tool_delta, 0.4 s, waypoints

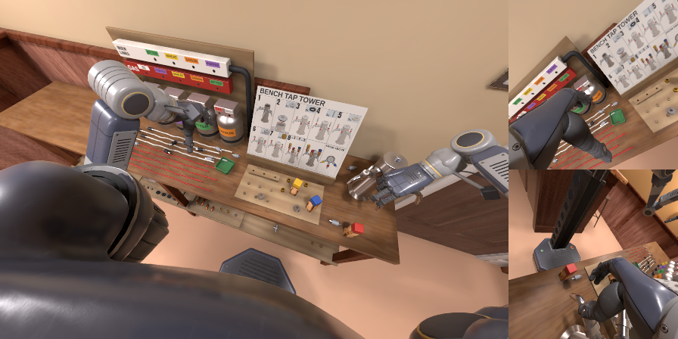R 433 528 217, 1 100 0, -96 1 -30, 50, tips 18 10 125, 23 75 125, 7 75 125, -10 40 66, -22 39 59. L -162 373 358, 0 100 0, -33 0 -94, 96, tips 15 12 123, 21 -106 124, 4 -106 125, -13 -107 122, -28 -104 102. Base. Camera 1504, 0 85 53, 100 0 0

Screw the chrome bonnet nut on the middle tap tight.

R486528500499500500487t496511499i500500500m500500500r500500500l500500500 L498500501 B500500501
